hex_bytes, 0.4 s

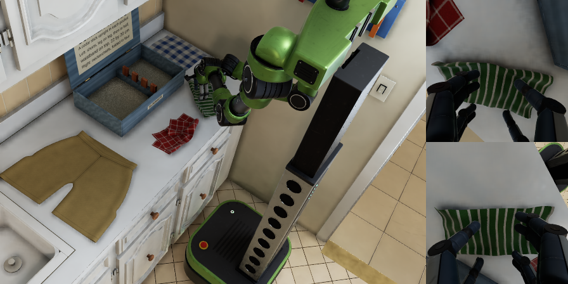R 247 1497 1547, 1 100 -3, 34 -3 -94, 59, tips 0 -38 145, 12 39 147, -12 38 146. L 165 1492 1524, 2 100 -2, -37 3 93, 59, tips 0 39 146, 12 -37 146, -12 -38 147. Base. Camera 1539, 12 77 63, 99 -15 0

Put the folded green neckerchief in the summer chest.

8037FA8618008008008798008008008008008008008008007F17FD868800800800866800800800800800800800800800800800800
